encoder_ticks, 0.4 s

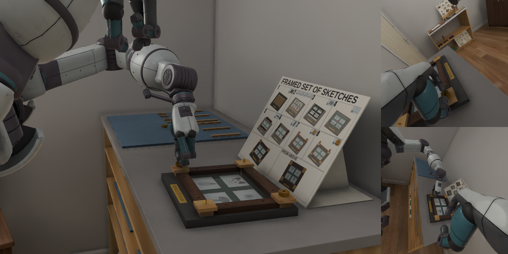R joints 140 98 -44 120 132 -103 -4, 343 -445 384, 0 0 -100, 71 71 0, 16, tips 24 32 133, 26 84 135, 8 55 93. L joints 139 34 -100 117 111 -47 -21, 570 -97 53, 0 -1 -100, 13 99 -1, 8, tips 24 -37 134, 27 -74 136, 9 -56 79. Torso joints 281. Base. Camera 167 -1109 427, 38 90 -24, 92 -39 0
3639,3164,1550,3411,3551,876,2006,16,24,32,133,26,84,135,8,55,93,3629,2432,909,3379,3311,1519,1804,8,24,-37,134,27,-74,136,9,-56,79,281,0,0,2048

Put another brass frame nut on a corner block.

3637,3168,1545,3414,3550,880,2002,16,24,32,133,26,84,135,9,55,93,3526,2343,1012,3234,3500,1230,1303,0,25,-45,130,29,-64,131,9,-56,79,284,0,0,2048
